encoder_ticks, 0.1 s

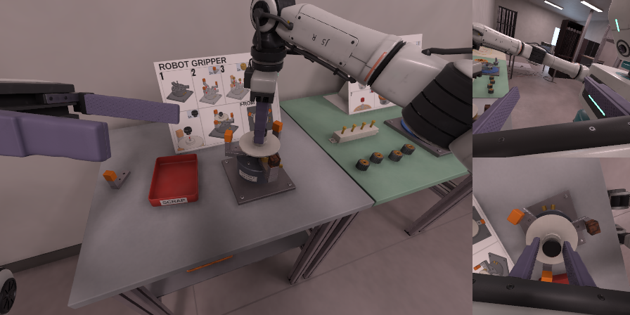R joints 96 8 -79 53 -92 103 149, 579 -74 166, 0 0 -100, -97 23 0, 45. L joints 36 29 6 124 -58 85 2, 318 85 369, -12 -99 -7, -91 8 40, 128. Torso joints 361. Head -1 43. Camera 153 -2 475, 73 -1 -68, -2 -100 0
3138,2145,1144,2656,998,3214,3739,45,2459,2375,2111,3461,1388,3012,2068,128,361,2035,2537

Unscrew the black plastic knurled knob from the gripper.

3138,2144,1144,2656,998,3214,3765,45,2459,2374,2111,3461,1388,3012,2068,128,361,2033,2537
